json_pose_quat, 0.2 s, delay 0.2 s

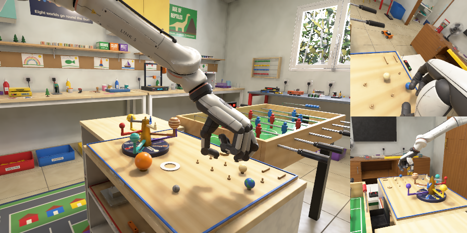R 729 -305 858, -1 2 -100, 61 -79 -2, 21, tips 24 37 155, 24 97 156, 9 62 106, -14 57 94, -30 55 84. Base. Camera 292 -677 1101, 56 80 -21, 82 -57 2
{"arm": {"position": [0.729, -0.305, 0.858], "rotation": [0.012, -0.947, -0.320, 0.003], "gripper": 0.021, "thumb": [0.024, 0.037, 0.155], "index": [0.024, 0.097, 0.156], "middle": [0.009, 0.062, 0.106], "ring": [-0.014, 0.057, 0.094], "little": [-0.030, 0.055, 0.084]}, "base": [0.000, 0.000, 0.000]}

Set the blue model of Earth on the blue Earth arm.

{"arm": {"position": [0.759, -0.367, 0.829], "rotation": [0.000, -0.947, -0.320, -0.003], "little": [-0.030, 0.056, 0.084]}}
